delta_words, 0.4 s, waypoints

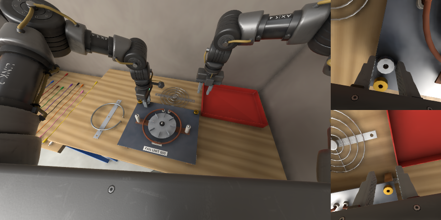R 202 423 416, 0 100 0, 97 0 -23, 36. L -103 492 397, 0 100 0, -23 0 -97, 37. Base. Head 3 55. Camera 584, 0 82 57, 100 0 0

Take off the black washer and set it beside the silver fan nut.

R right 0 tipaway 0 L right 1 up 9 near 1 tipaway 0 open 6 B500500500
